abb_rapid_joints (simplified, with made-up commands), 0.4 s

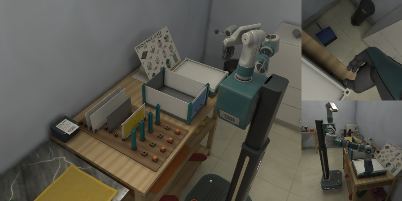R joints 125 85 -136 70 87 -74 64, 428 -618 926, -7 43 -90, 21 -88 -44, 22, tips 15 22 124, 21 57 126, 4 61 125, -12 58 121, -27 59 109. Torso joints 686. Base. Camera -305 1093 2010, 49 -59 -64, -77 -64 0
MoveAbsJ [124.8,84.7,-136.0,70.4,87.1,-73.7,63.8], v10, fine, tool0;
g_MoveTo 21.8;
Set_thumb [15.0,22.4,124.3];
Set_index [21.0,57.4,125.6];
Set_middle [4.0,61.1,125.2];
Set_ring [-12.1,58.2,121.2];
Set_little [-27.2,59.2,108.8];
Set_torso [686.2];
Set_base [0.0,0.0,0.0];

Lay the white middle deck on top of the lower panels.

MoveAbsJ [100.1,68.5,-118.9,52.4,99.0,-74.0,65.9], v300, fine, tool0;
g_MoveTo 21.6;
Set_thumb [14.9,22.5,124.3];
Set_index [20.9,57.3,125.6];
Set_middle [3.6,60.6,125.2];
Set_ring [-12.1,58.3,121.2];
Set_little [-27.0,58.8,108.8];
Set_torso [688.3];
